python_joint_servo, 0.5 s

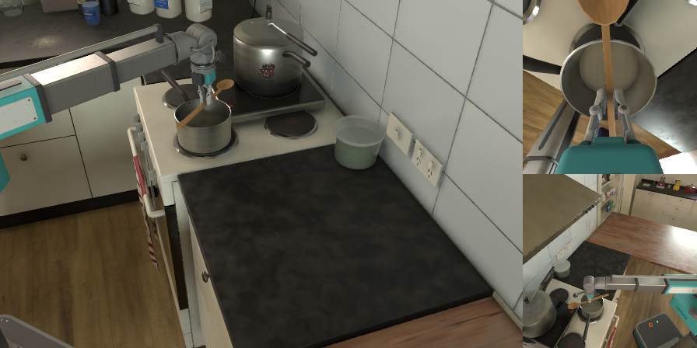R joints -69 162 159 0 -89 159, 343 748 143, 0 1 -100, 100 0 0, 9. Torso joints 738. Camera 1087 -393 952, -34 70 -63, 90 44 1
arm.servo_j([-1.198, 0.162, 0.159, 0.000, -1.558, 2.773])
arm.gripper.move(0.009)
torso.move(0.738)

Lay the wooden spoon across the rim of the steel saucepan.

arm.servo_j([-1.197, 0.162, 0.159, 0.000, -1.558, 2.771])
arm.gripper.move(0.000)
torso.move(0.717)
